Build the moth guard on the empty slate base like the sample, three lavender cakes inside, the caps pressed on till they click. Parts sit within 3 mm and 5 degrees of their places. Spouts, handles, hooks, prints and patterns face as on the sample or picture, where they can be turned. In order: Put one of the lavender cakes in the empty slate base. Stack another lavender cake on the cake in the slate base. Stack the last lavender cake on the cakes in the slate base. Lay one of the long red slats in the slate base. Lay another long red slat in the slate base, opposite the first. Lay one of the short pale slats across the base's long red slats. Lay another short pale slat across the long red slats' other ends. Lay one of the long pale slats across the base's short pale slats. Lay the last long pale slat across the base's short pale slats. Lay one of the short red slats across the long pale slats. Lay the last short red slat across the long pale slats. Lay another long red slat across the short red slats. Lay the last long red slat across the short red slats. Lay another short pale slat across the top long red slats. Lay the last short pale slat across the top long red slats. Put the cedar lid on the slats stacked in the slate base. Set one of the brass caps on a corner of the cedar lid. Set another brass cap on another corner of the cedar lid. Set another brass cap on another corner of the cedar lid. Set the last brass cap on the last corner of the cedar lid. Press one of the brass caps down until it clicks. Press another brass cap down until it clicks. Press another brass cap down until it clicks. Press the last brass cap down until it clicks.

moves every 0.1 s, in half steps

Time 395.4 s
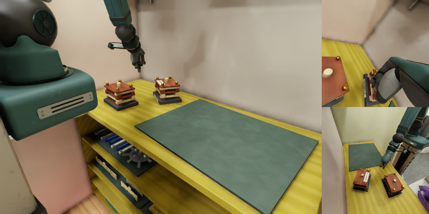C525 R474557485504599513532486594000t521544581i517547624m506543575e450435404

R515500495500502500500
R507500498i500501500
R503500499500500500500
Ri500502501
R500500500
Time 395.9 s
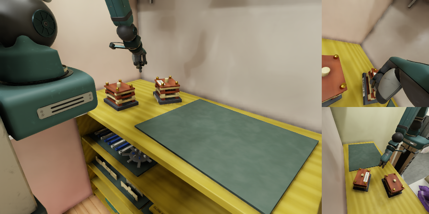C525 R475557485504599513532486594000t521544581i518546624m506543575e451435404

hold
Ri499501500
hold
Ri499501501
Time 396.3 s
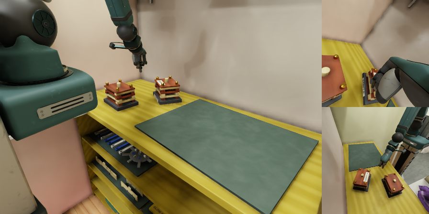C525 R475557485504599513532486594000t521544581i518546624m506543575e451435404

Rt500501507i499511503m500500503
Rt498493528i498524505m499503520
Rt496469542i500543503m498525542
Rt495450536i504548498m498549545
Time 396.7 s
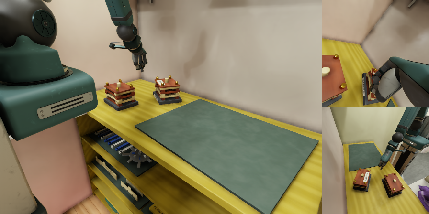C525 R475557485504599513532486594005t519538606i516569629m505546595e451435404

Rt496451517m499558530
Rt498470502i502521495
Rt499486497i502509497m500521500
Rm500508499
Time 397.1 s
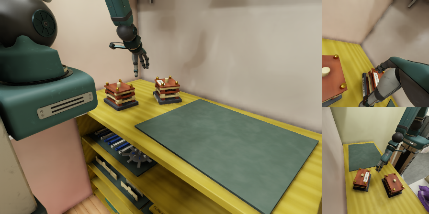C525 R475557485504599513532486594096t515490624i519601625m504603626e451435404

hold
hold
hold
hold
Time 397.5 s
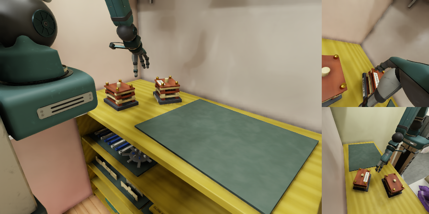C525 R475557485504599513532486594096t515488623i521601626m504606625e451435404

hold
hold
hold
hold
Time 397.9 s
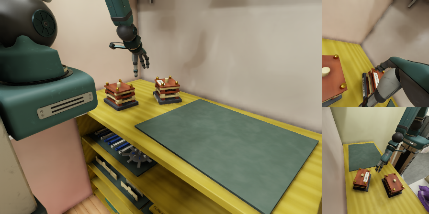C525 R475557485504599513532486594096t515488623i521601626m504606625e451435404

hold
hold
hold
hold
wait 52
done
